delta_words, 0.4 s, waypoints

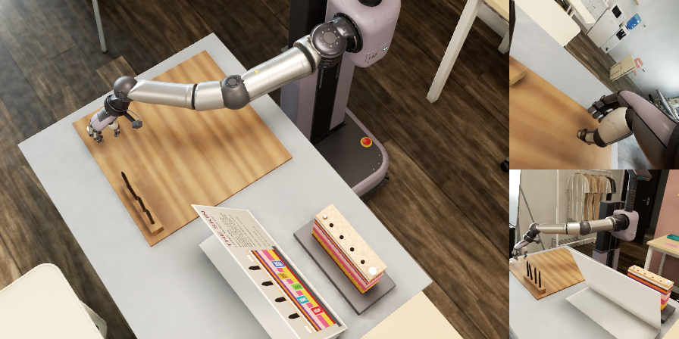R -459 1496 857, 0 100 0, -94 0 -33, 31, tips 12 18 105, 18 61 106, 3 61 105, -11 61 102. Base. Camera 1576, -2 90 45, 100 2 0

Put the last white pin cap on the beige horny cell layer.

R right 2 near 2 tipaway 0 open 1t500500500i500500500m500500500 B469492501
